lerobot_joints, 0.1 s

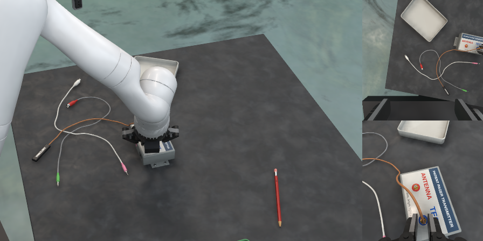R joints 11 26 22 111 -54 49 -68, 525 -228 911, 21 45 -87, 90 -43 0, 15. L joints 32 27 -9 46 4 106 141, 458 39 1180, 0 0 -100, 0 -100 0, 85. Camera 37 -1129 1903, 40 63 -67, 86 -51 4
{"right_j1.pos": 10.5, "right_j2.pos": 26.3, "right_j3.pos": 21.7, "right_j4.pos": 110.9, "right_j5.pos": -54.1, "right_j6.pos": 49.1, "right_j7.pos": -68.2, "right_grip.pos": 17, "left_j1.pos": 32.0, "left_j2.pos": 27.3, "left_j3.pos": -8.5, "left_j4.pos": 46.5, "left_j5.pos": 4.1, "left_j6.pos": 106.3, "left_j7.pos": 141.5, "left_grip.pos": 100}

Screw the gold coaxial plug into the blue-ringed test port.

{"right_j1.pos": 6.8, "right_j2.pos": 30.3, "right_j3.pos": 19.8, "right_j4.pos": 103.7, "right_j5.pos": -49.3, "right_j6.pos": 58.3, "right_j7.pos": -60.6, "right_grip.pos": 17, "left_j1.pos": 32.0, "left_j2.pos": 27.4, "left_j3.pos": -8.5, "left_j4.pos": 46.4, "left_j5.pos": 4.1, "left_j6.pos": 106.3, "left_j7.pos": 141.5, "left_grip.pos": 100}
